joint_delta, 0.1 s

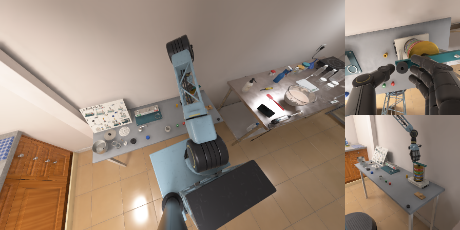R joints 8 66 -24 78 28 41 67, 786 -318 284, -1 -6 -100, -29 -96 6, 39, tips 0 -32 176, 30 29 178, 0 30 178, -30 29 178. Torso joints 845. Camera 3 176 1202, 48 -20 -85, -39 -92 0

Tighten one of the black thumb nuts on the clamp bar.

R500500500500500500500491t500505500i500493500m500494500r500493500
